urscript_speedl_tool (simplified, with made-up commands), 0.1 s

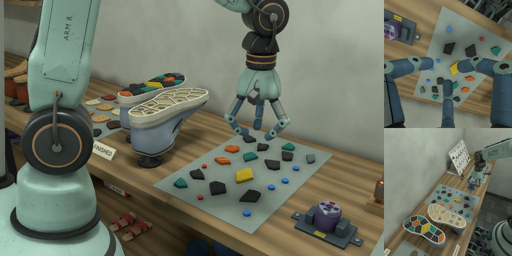R 137 350 744, 0 100 0, -70 0 72, 38, tips 0 -33 135, 21 12 133, -21 12 133. Base. Camera 542, 0 41 91, 100 0 0

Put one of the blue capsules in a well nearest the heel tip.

speedl(in_tool([0.028, -0.012, 0.107, 0.00, 0.00, 0.00]), a=5)
rq_move(200)
set_thumb([0.000, 0.009, 0.003])
set_index([0.000, 0.000, 0.000])
set_middle([0.000, 0.000, 0.000])
set_base([0.000, 0.000, 0.00])
